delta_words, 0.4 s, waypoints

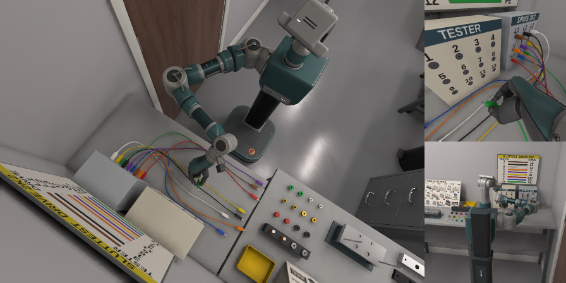R 2 919 102, 5 81 -58, -100 7 1, 0, tips 16 36 123, 16 57 124, 7 45 63, -10 42 56, -22 42 51. Base. Camera 1003, 6 95 29, 100 -6 0

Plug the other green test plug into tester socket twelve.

R left 74 away 15 tipaway 1 cw 24 tipright 1t503522490i505478489m500500500r499501500l500500500 B500500500
